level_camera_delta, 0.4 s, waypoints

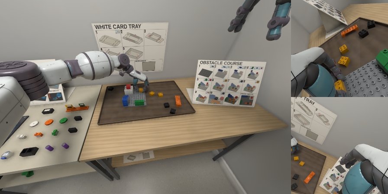R 310 37 346, 0 100 0, 3 0 100, 119, tips 21 -14 152, 30 130 154, 6 130 155. L -36 465 623, 2 100 1, -99 2 -10, 26, tips 21 -34 153, 30 -80 155, 6 -81 154. Base. Head 2 41. Camera 504, 0 66 75, 100 0 0

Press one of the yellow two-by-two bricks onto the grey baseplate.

R500500500t500500500 L503502500500500500485t504472491i499520493m500508497 B500500500
